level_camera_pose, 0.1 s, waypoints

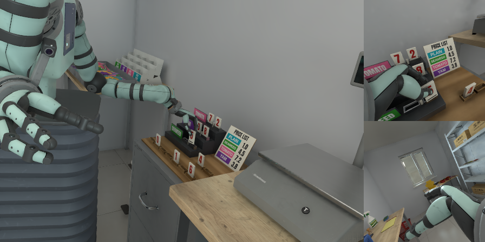R -103 138 298, 94 23 -25, -22 -16 -96, 81, tips 13 -10 103, 18 89 104, 3 90 105. L 97 459 1149, 27 84 -47, -86 0 -50, 1, tips 13 -32 104, 18 -46 105, 3 -46 106. Base. Camera 1276, 4 34 94, 99 -11 0
R474534325594523475478484404081t500500500i500500500m500500500 L524615537527584453414500450001t500500500i500500500m500500500 B500500500

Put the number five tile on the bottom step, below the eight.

R474534324594523475478484404081 L526615538528584453413501450000t501489496i499506498m501504498
